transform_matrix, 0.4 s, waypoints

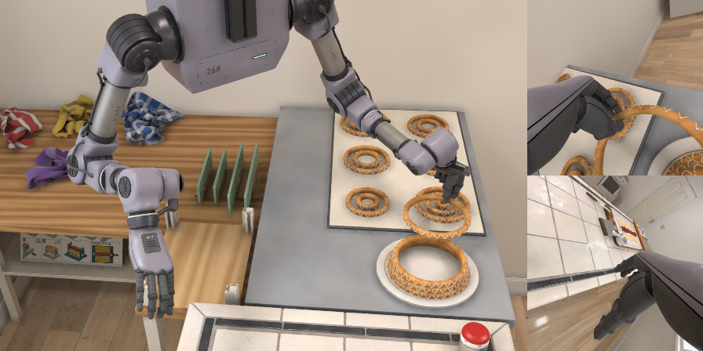R 360 -380 252, 0 -29 -96, 100 0 0, 96, tips 15 -12 123, 26 105 124, 5 106 125, -16 106 122, -40 102 103. L 331 497 101, 4 -13 -99, 31 -94 14, 8, tips 15 -36 124, 22 -60 124, 5 -58 124, -12 -43 56, -28 -40 51. Base. Camera 1324 -676 1253, -70 41 -59, 53 85 -3
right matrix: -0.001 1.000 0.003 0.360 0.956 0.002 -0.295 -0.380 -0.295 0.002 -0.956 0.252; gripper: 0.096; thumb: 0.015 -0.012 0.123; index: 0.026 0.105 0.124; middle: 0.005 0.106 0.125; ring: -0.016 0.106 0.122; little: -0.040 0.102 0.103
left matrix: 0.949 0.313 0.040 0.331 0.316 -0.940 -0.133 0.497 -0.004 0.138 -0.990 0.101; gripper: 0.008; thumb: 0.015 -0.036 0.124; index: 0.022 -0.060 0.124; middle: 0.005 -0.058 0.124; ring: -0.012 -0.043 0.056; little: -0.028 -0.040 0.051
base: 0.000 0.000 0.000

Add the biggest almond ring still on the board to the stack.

right matrix: -0.001 1.000 0.002 0.360 0.956 0.002 -0.292 -0.379 -0.292 0.002 -0.956 0.252
left matrix: 0.963 0.266 0.037 0.402 0.269 -0.953 -0.138 0.431 -0.001 0.143 -0.990 0.100; gripper: 0.001; thumb: 0.016 -0.049 0.119; index: 0.022 -0.055 0.123; middle: 0.005 -0.052 0.121
